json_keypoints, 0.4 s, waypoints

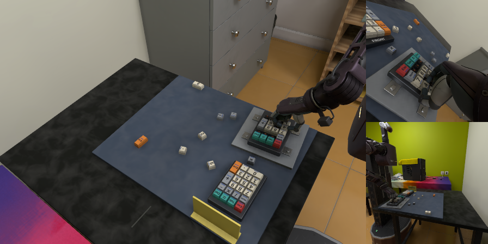R 251 -234 53, 0 0 -100, 100 5 0, 7, tips 14 24 91, 15 51 92, 5 36 59, -8 35 52, -18 34 47. Base. Camera 152 353 665, 43 -54 -72, -82 -56 -6
{"arm": {"points": [251.6, -234.1, 172.7, 237.8, -234.5, 52.7, 264.7, -233.2, 52.7], "thumb": [14.5, 24.3, 90.7], "index": [14.9, 51.2, 92.1], "middle": [5.5, 36.4, 58.7], "ring": [-8.2, 34.6, 52.2], "little": [-18.3, 33.8, 47.4]}, "base": [0.0, 0.0, 0.000]}

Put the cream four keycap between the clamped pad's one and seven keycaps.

{"arm": {"points": [252.3, -234.1, 177.2, 232.8, -234.8, 57.2, 270.9, -232.9, 57.1], "thumb": [13.9, 18.0, 91.0], "index": [13.9, 61.0, 91.3], "middle": [5.5, 36.4, 59.9], "ring": [-8.2, 34.6, 53.2], "little": [-18.4, 33.8, 47.7]}}
